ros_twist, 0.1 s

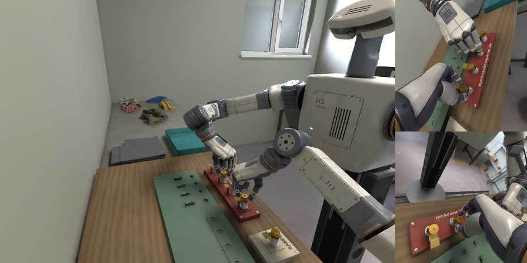R 430 -133 63, 0 0 -100, -70 71 0, 12, tips 15 27 125, 15 66 126, 6 42 71, -10 41 65, -22 40 58. L 430 8 64, 1 0 -100, -70 71 0, 12, tips 15 -28 124, 15 -66 125, 6 -43 72, -10 -40 64, -22 -39 59. Base. Camera 740 439 457, -32 -88 -35, -94 34 0

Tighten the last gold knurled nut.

right_twist: {linear: {x: 0.000, y: 0.000, z: 0.000}, angular: {x: 0.00, y: 0.00, z: 0.00}}
right_gripper: {position: 0.012}
right_thumb: {thumb_x: 0.000, thumb_y: 0.000, thumb_z: 0.000}
right_index: {index_x: 0.000, index_y: 0.000, index_z: 0.000}
right_middle: {middle_x: 0.000, middle_y: 0.000, middle_z: 0.000}
right_ring: {ring_x: 0.000, ring_y: -0.012, ring_z: 0.007}
right_little: {little_x: 0.010, little_y: -0.002, little_z: 0.011}
left_twist: {linear: {x: 0.000, y: 0.000, z: 0.000}, angular: {x: -0.04, y: 0.00, z: 0.03}}
left_gripper: {position: 0.012}
left_thumb: {thumb_x: 0.000, thumb_y: 0.000, thumb_z: 0.000}
left_index: {index_x: 0.000, index_y: 0.000, index_z: 0.000}
left_middle: {middle_x: 0.000, middle_y: 0.000, middle_z: 0.000}
left_ring: {ring_x: 0.000, ring_y: 0.000, ring_z: 0.000}
left_little: {little_x: 0.000, little_y: 0.000, little_z: 0.000}
cmd_vel: {linear: {x: 0.000, y: 0.000}, angular: {z: 0.00}}
